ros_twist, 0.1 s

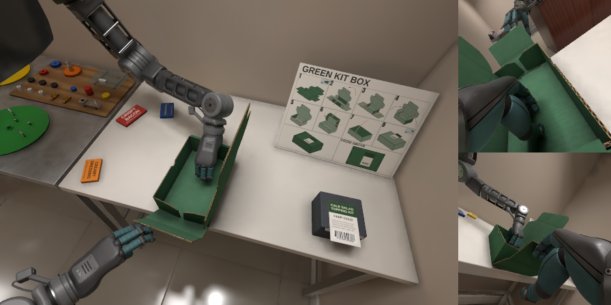R 402 -211 886, 34 55 -76, 40 65 65, 62, tips 15 8 124, 21 85 125, 4 86 125, -12 86 122. L 478 70 817, 0 0 -100, -3 100 0, 25, tips 15 -27 124, 20 -66 125, 4 -67 125, -12 -67 122. Base. Camera 617 -319 1455, -10 60 -79, 97 24 7

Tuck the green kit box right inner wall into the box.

right_twist: {linear: {x: 0.008, y: 0.009, z: 0.005}, angular: {x: 0.00, y: 0.01, z: 0.09}}
right_gripper: {position: 0.065}
right_thumb: {thumb_x: 0.000, thumb_y: -0.019, thumb_z: 0.000}
right_index: {index_x: 0.008, index_y: 0.021, index_z: 0.000}
right_middle: {middle_x: -0.002, middle_y: 0.020, middle_z: -0.001}
right_ring: {ring_x: 0.000, ring_y: 0.018, ring_z: 0.000}
left_twist: {linear: {x: 0.000, y: 0.000, z: 0.000}, angular: {x: 0.00, y: 0.00, z: 0.00}}
left_gripper: {position: 0.028}
left_thumb: {thumb_x: 0.000, thumb_y: 0.000, thumb_z: 0.000}
left_index: {index_x: 0.002, index_y: -0.021, index_z: -0.001}
left_middle: {middle_x: 0.000, middle_y: 0.000, middle_z: 0.000}
left_ring: {ring_x: 0.000, ring_y: 0.000, ring_z: 0.000}
cmd_vel: {linear: {x: 0.000, y: 0.000}, angular: {z: 0.00}}
